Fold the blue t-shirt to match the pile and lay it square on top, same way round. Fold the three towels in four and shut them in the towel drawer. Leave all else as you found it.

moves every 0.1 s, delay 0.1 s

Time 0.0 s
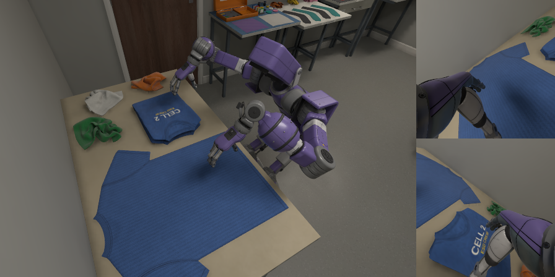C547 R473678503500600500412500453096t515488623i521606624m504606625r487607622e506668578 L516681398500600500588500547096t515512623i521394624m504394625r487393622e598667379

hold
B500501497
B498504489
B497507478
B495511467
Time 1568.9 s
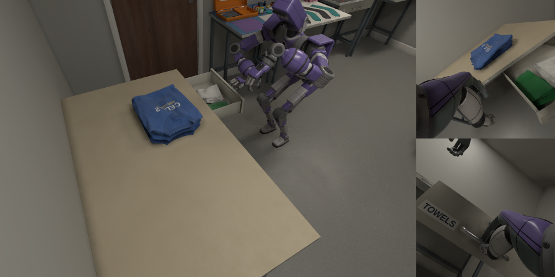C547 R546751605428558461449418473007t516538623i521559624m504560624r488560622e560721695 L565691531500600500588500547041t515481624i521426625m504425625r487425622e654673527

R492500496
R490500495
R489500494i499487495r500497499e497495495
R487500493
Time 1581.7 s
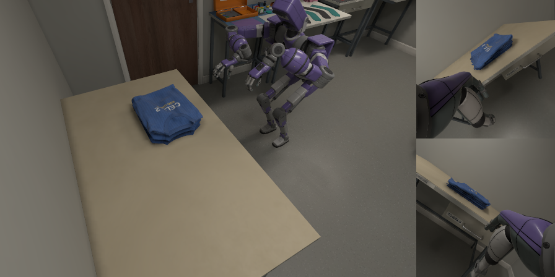C547 R528718599463591479421457456091t515493624i521597627m504601625r487602622e547687693 L565691531500600500588500547041t515481624i521426625m504425625r487425622e654673527

hold
hold
hold
hold
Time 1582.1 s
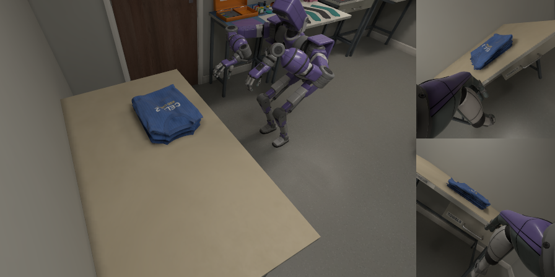C547 R528718598463590479421457456091t515493624i521597627m504601625r487602622e547687693 L565691531500600500588500547041t515481624i521426625m504425625r487425622e654673527

hold
hold
hold
hold
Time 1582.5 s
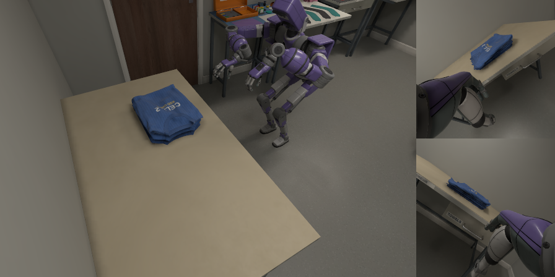C547 R528718598463590479421457456091t515493624i521597627m504601625r487602622e547687693 L565691531500600500588500547041t515481624i521426625m504425625r487425622e654673527

done
